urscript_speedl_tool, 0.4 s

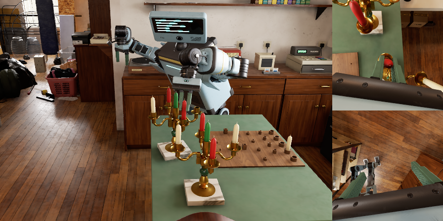R -296 468 2028, 0 100 0, -63 0 78, 110. L 78 442 1111, -11 91 -41, -97 -1 22, 17. Base. Camera 702, 0 38 93, 100 -1 0

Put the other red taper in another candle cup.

speedl(in_tool([0.000, 0.000, 0.000, 0.00, 0.00, 0.00]), a=5) # right
rq_move(0) # right
speedl(in_tool([-0.015, 0.004, 0.025, 0.00, 0.00, 0.00]), a=5) # left
rq_move(227) # left
set_base([0.000, 0.000, 0.000])
